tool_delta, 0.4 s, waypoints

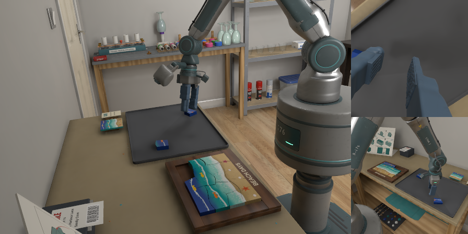R 5 452 1114, -15 97 -18, -61 -24 -76, 40. Base. Camera 515, -3 40 92, 100 8 0

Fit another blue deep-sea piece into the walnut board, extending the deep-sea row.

R453444501500495517500 B500500500
